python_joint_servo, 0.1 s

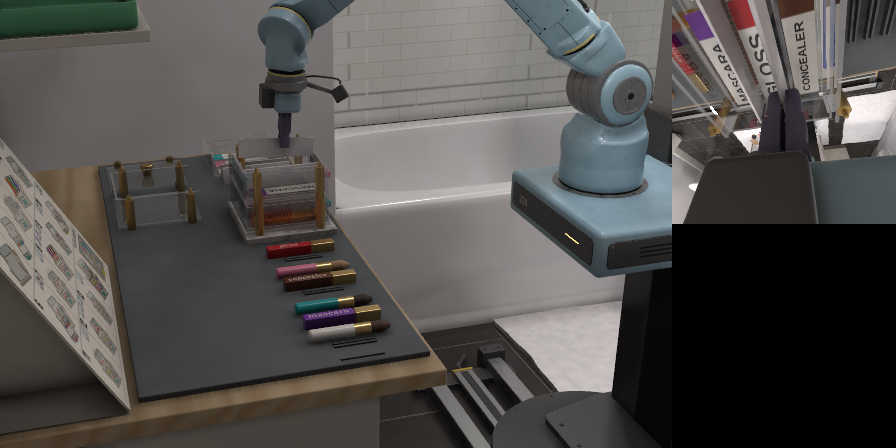R joints -4 39 -22 92 4 57 -40, 618 -98 149, 7 0 -100, -2 -100 0, 2. Torso joints 505. Base. Camera 967 1447 665, -25 -89 -39, -96 28 -1
arm.servo_j([-0.076, 0.683, -0.390, 1.601, 0.076, 0.995, -0.691])
arm.gripper.move(0.002)
torso.move(0.505)
base.move(0.000, 0.000, 0.000)

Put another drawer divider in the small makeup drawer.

arm.servo_j([-0.070, 0.698, -0.385, 1.597, 0.073, 1.008, -0.696])
arm.gripper.move(0.000)
